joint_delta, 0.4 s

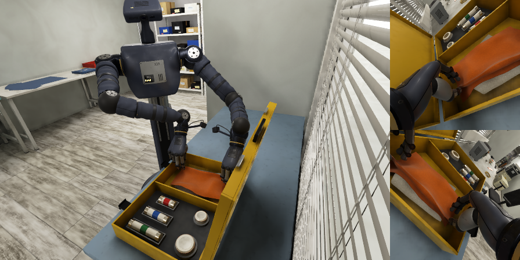R joints 75 -4 -112 87 -137 91 -53, 479 67 53, 3 -2 -100, 90 -43 3, 15, tips 15 31 124, 24 61 126, 6 61 124, -10 40 63, -21 40 57. L joints 35 35 -34 78 59 -57 -23, 619 235 54, 3 -2 -100, -78 62 -3, 17, tips 15 -31 124, 25 -61 126, 6 -64 125, -10 -40 63, -21 -39 57. Torso joints 754. Base. Camera 1191 13 622, -86 15 -48, 21 98 -7

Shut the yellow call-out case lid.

R499517556535490552472512t500495500i500507499m501508501r500500503l500500501 L513518506541503464530510t500505500i499494499m500495499r500500503l500500502 B500500500
